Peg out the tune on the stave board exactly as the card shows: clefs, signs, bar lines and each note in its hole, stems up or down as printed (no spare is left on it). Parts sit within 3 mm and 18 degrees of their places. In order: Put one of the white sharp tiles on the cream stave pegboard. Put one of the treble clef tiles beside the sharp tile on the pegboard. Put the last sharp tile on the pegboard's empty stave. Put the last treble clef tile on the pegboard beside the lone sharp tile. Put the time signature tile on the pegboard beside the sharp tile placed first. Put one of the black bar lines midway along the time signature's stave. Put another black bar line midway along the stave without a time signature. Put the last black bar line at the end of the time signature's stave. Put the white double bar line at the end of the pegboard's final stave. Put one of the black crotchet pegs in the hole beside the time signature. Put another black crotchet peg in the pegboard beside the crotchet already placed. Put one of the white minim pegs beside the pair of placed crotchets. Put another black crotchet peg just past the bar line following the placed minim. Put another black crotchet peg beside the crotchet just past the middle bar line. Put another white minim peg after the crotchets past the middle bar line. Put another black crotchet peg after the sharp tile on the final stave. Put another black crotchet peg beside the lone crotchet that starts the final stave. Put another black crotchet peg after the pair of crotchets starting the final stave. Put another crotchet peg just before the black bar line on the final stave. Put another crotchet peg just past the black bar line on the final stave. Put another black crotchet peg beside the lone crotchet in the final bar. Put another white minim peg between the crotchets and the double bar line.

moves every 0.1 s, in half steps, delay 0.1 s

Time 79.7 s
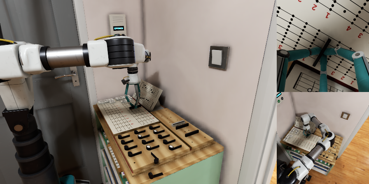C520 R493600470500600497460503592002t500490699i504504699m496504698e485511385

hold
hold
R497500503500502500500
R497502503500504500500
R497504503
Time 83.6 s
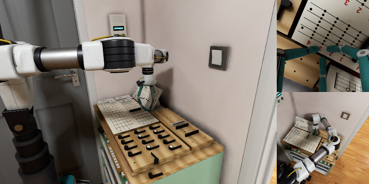C520 R515597452500600498461501592020t500484699i514508700m486508699e486511372

R599498413
R599498413502498499500
R599500413
R594502417
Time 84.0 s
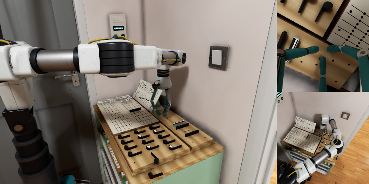C520 R532597437499600499460500592020t500484699i514508700m486508699e485512364

R589504420
R573504435
R553506452499498498500
R533506472
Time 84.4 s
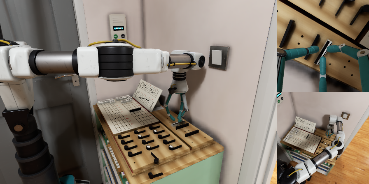C520 R547599424499600500460500592020t500484699i514508700m486508699e485514362

R516504486
hold
hold
hold
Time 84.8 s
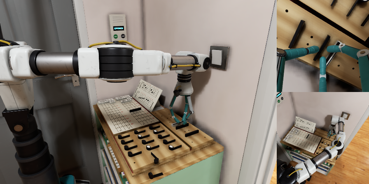C520 R551600422500600500459500591020t500484699i514508700m486508699e485515362

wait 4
R496496501
hold
hold
R496504499
R496512499
R496522499
R496526501
